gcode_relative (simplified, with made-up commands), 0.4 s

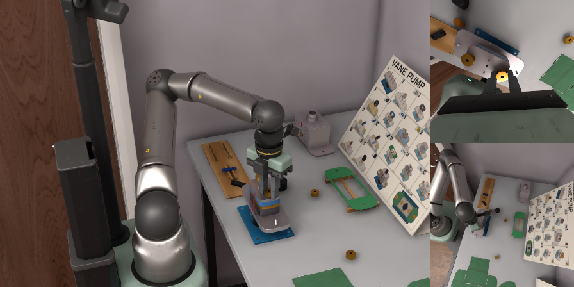R 335 25 993, 0 0 -100, 53 -85 0, 24. Base. Camera -107 -1229 1993, 20 82 -54, 96 -27 -5

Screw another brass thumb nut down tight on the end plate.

G91 G1 X-0.2 Y-0.8 Z-0.1 A0.0 B0.0 C-1.5 S33.7
